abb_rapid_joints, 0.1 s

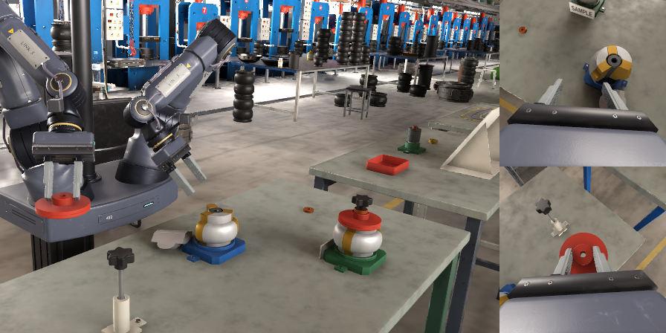R joints 34 -9 31 130 -64 39 78, 387 -351 206, 48 -41 -78, -65 -76 0, 39. L joints -20 42 41 120 -81 82 -53, 387 24 138, 58 31 -76, 37 -92 -9, 76. Torso joints 519. Base. Camera 1200 -877 554, -56 78 -29, 80 60 6
T_ROB_R: MoveAbsJ [34.0,-9.4,30.8,129.7,-64.2,39.0,78.3], vmax, fine, tool0;
T_ROB_R: g_MoveTo 39.2;
T_ROB_L: MoveAbsJ [-19.8,42.1,41.1,119.9,-80.6,82.0,-53.3], vmax, fine, tool0;
T_ROB_L: g_MoveTo 76.5;
Set_torso [519.1];
Set_base [0.0,0.0,0.0];

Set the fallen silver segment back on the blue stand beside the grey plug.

T_ROB_R: MoveAbsJ [33.9,-9.7,30.8,129.7,-64.0,39.0,78.2], vmax, fine, tool0;
T_ROB_R: g_MoveTo 27.6;
T_ROB_L: MoveAbsJ [-29.5,49.4,40.7,114.0,-78.0,86.5,-50.1], vmax, fine, tool0;
Set_base [0.1,0.2,0.0];
